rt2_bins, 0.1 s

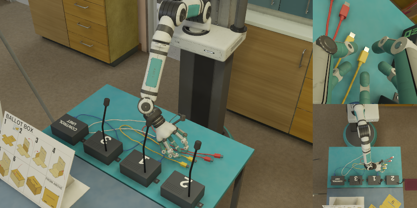R 650 254 846, 2 72 -70, 94 -25 -23, 47, tips 0 -31 146, 30 -10 146, 19 25 146, -19 26 146, -30 -10 146. Base. Camera 1689 801 2053, -65 -42 -63, -54 84 -1

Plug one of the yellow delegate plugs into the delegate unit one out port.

0 129 131 127 128 128 130 179 128 128 128 128 128 128 128 128 128 128 128 128 128 128 128 128 128 128
